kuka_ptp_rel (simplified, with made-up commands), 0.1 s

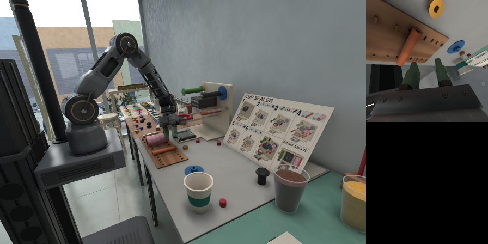R joints -16 38 113 -32 53 -2, 429 24 104, -17 -49 -86, 70 -67 24, 36. Torso joints 510. Base. Camera 151 -766 452, 39 87 -32, 90 -43 -7

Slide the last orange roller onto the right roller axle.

PTP_REL {A1 0.94, A2 0.02, A3 0.00, A4 3.03, A5 -0.33, A6 0.32}
